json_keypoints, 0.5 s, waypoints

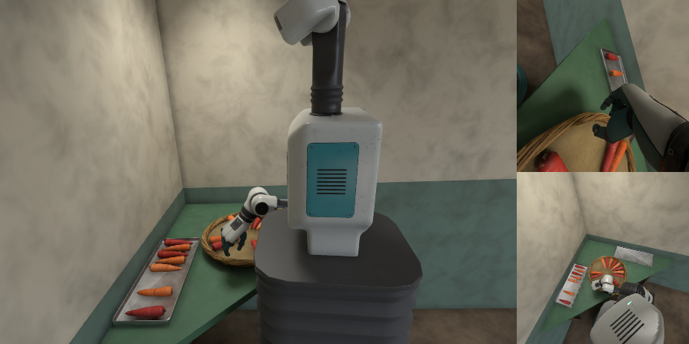R 280 -249 95, 17 -25 -95, 71 70 -5, 19, tips 15 23 124, 16 71 125, 6 43 74, -10 40 66, -21 39 59. Base. Camera 45 610 717, 14 -93 -34, -99 -13 -5
{"arm": {"points": [259.5, -219.5, 209.6, 266.1, -262.8, 96.2, 294.0, -235.6, 94.1], "thumb": [15.2, 23.1, 124.0], "index": [15.6, 71.0, 125.1], "middle": [6.4, 43.2, 73.8], "ring": [-10.0, 39.9, 65.8], "little": [-21.0, 39.3, 59.4]}, "base": [0.0, 0.0, 0.000]}

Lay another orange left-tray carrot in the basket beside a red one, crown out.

{"arm": {"points": [419.0, -145.9, 214.5, 425.5, -169.0, 95.3, 433.1, -130.4, 94.7], "thumb": [15.4, 23.7, 123.9], "index": [15.5, 70.9, 125.1], "middle": [6.3, 43.6, 73.8], "ring": [-10.0, 40.0, 65.6], "little": [-20.8, 39.6, 58.7]}, "base": [-0.1, -0.3, 0.000]}
